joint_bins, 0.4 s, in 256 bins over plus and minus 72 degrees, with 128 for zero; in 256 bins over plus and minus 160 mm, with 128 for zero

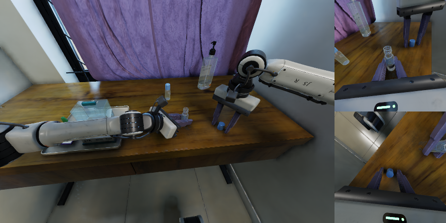R joints 91 56 -83 107 -87 97 -73, 441 -269 15, 1 0 -100, 83 56 0, 49. L joints 75 27 -90 111 -144 35 46, 488 -130 23, 44 -76 -47, -86 -50 0, 27. Torso joints 155. Base. Head -6 42. Camera 153 -9 380, 74 -8 -67, -10 -99 0

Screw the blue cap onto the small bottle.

128 128 128 128 128 128 128 0 128 128 128 128 128 128 128 1 128 128 128 128 128 128
